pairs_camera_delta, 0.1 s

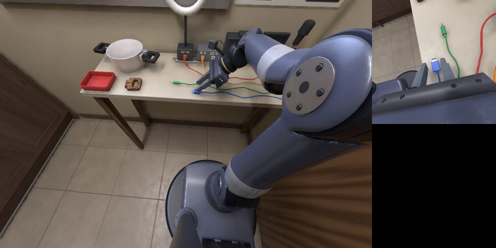R 57 -163 544, -65 34 68, 9 -85 51, 32. Base. Camera 1228, 0 -51 -86

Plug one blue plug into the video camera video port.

position x=+1 y=+8 z=+13 rotation rx=+0.0 ry=-0.2 rz=-0.4 | base forward=+0 left=+0 turn_left=+0.0
